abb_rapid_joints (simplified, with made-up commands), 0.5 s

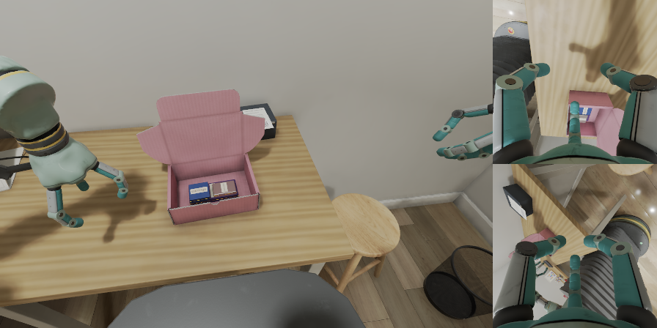R joints 29 88 -17 90 -89 98 -36, 423 -483 999, 31 53 -79, -93 -2 -38, 32, tips 0 -24 147, 21 12 146, -21 12 146. L joints 105 53 -100 118 -115 104 70, 432 254 941, 0 -1 -100, 77 64 0, 86, tips 0 51 147, 43 -25 147, -44 -26 147. Torso joints 308. Base. Head -8 46. Camera 105 -13 1344, 68 -9 -72, -14 -99 0
T_ROB_R: MoveAbsJ [29.1,88.4,-17.0,90.4,-89.1,98.0,-35.8], v10, fine, tool0;
T_ROB_R: g_MoveTo 32.0;
T_ROB_R: Set_thumb [0.0,-24.1,146.5];
T_ROB_R: Set_index [20.7,12.2,146.4];
T_ROB_R: Set_middle [-20.5,12.2,146.4];
T_ROB_L: MoveAbsJ [104.5,53.5,-100.5,117.6,-114.7,104.5,70.0], v10, fine, tool0;
T_ROB_L: g_MoveTo 85.6;
T_ROB_L: Set_thumb [0.0,51.1,146.6];
T_ROB_L: Set_index [43.4,-25.1,146.5];
T_ROB_L: Set_middle [-44.2,-25.7,147.0];
Set_torso [308.4];
Set_base [0.0,0.0,0.0];
Set_head [-7.9,46.0];

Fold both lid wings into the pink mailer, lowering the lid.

T_ROB_R: MoveAbsJ [32.7,86.8,-21.1,90.2,-88.5,97.1,-36.5], v40, fine, tool0;
T_ROB_R: g_MoveTo 32.5;
T_ROB_R: Set_thumb [0.0,-24.2,146.6];
T_ROB_R: Set_index [20.5,12.4,146.6];
T_ROB_R: Set_middle [-20.6,12.3,146.4];
T_ROB_L: MoveAbsJ [104.3,53.5,-100.5,117.7,-114.8,104.3,70.1], v10, fine, tool0;
T_ROB_L: g_MoveTo 85.8;
T_ROB_L: Set_index [42.9,-25.3,146.5];
T_ROB_L: Set_middle [-44.0,-25.5,147.0];
Set_torso [309.7];
Set_base [0.0,0.2,0.0];
